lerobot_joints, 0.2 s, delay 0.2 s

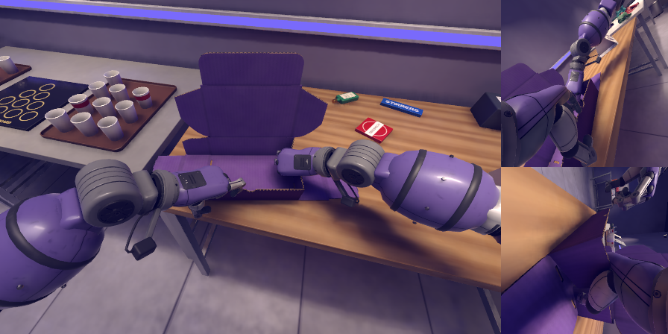R joints 80 49 -72 103 54 -27 -49, 575 -101 24, 71 0 -70, 0 100 0, 0, tips 15 37 122, 20 49 124, 5 47 124, -12 45 120. L joints 48 46 -34 132 50 -58 -8, 424 62 71, 25 -16 -95, -45 86 -26, 30, tips 16 -16 107, 16 -78 107, 6 -44 75, -10 -40 66. Torso joints 379. Base. Head 0 49. Camera 176 1 475, 65 0 -76, 0 -100 0
{"right_j1.pos": 80.2, "right_j2.pos": 49.3, "right_j3.pos": -72.5, "right_j4.pos": 102.7, "right_j5.pos": 54.3, "right_j6.pos": -26.7, "right_j7.pos": -49.3, "right_grip.pos": 0, "right_thumb_x.pos": 15.3, "right_thumb_y.pos": 36.9, "right_thumb_z.pos": 121.5, "right_index_x.pos": 20.1, "right_index_y.pos": 49.2, "right_index_z.pos": 124.5, "right_middle_x.pos": 5.2, "right_middle_y.pos": 46.9, "right_middle_z.pos": 124.0, "right_ring_x.pos": -11.7, "right_ring_y.pos": 45.0, "right_ring_z.pos": 120.0, "left_j1.pos": 47.8, "left_j2.pos": 45.6, "left_j3.pos": -34.4, "left_j4.pos": 132.1, "left_j5.pos": 49.8, "left_j6.pos": -57.9, "left_j7.pos": -8.5, "left_grip.pos": 31, "left_thumb_x.pos": 16.4, "left_thumb_y.pos": -15.7, "left_thumb_z.pos": 107.3, "left_index_x.pos": 16.0, "left_index_y.pos": -77.9, "left_index_z.pos": 107.1, "left_middle_x.pos": 6.3, "left_middle_y.pos": -43.6, "left_middle_z.pos": 74.7, "left_ring_x.pos": -9.9, "left_ring_y.pos": -40.2, "left_ring_z.pos": 66.4, "t1.pos": 378.6, "forward.pos": 0.0, "left.pos": 0.0, "turn_left.pos": 0.0, "pan.pos": 0.1, "tilt.pos": 49.3}

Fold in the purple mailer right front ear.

{"right_j1.pos": 79.7, "right_j2.pos": 48.7, "right_j3.pos": -73.7, "right_j4.pos": 99.9, "right_j5.pos": 55.5, "right_j6.pos": -24.4, "right_j7.pos": -51.4, "right_grip.pos": 0, "right_thumb_x.pos": 19.4, "right_thumb_y.pos": 63.9, "right_thumb_z.pos": 108.9, "right_index_x.pos": 19.3, "right_index_y.pos": 32.6, "right_index_z.pos": 116.0, "right_middle_x.pos": 4.8, "right_middle_y.pos": 38.2, "right_middle_z.pos": 119.4, "right_ring_x.pos": -11.3, "right_ring_y.pos": 42.9, "right_ring_z.pos": 119.0, "left_j1.pos": 50.3, "left_j2.pos": 42.1, "left_j3.pos": -36.8, "left_j4.pos": 124.9, "left_j5.pos": 50.2, "left_j6.pos": -56.1, "left_j7.pos": -12.4, "left_grip.pos": 32, "left_thumb_x.pos": 16.2, "left_thumb_y.pos": -15.6, "left_thumb_z.pos": 106.9, "left_index_x.pos": 15.7, "left_index_y.pos": -78.1, "left_index_z.pos": 107.1, "left_middle_x.pos": 6.1, "left_middle_y.pos": -43.5, "left_middle_z.pos": 74.5, "left_ring_x.pos": -10.0, "left_ring_y.pos": -40.2, "left_ring_z.pos": 66.6, "t1.pos": 378.1, "forward.pos": 0.1, "left.pos": 0.0, "turn_left.pos": 0.0, "pan.pos": 0.2, "tilt.pos": 49.3}
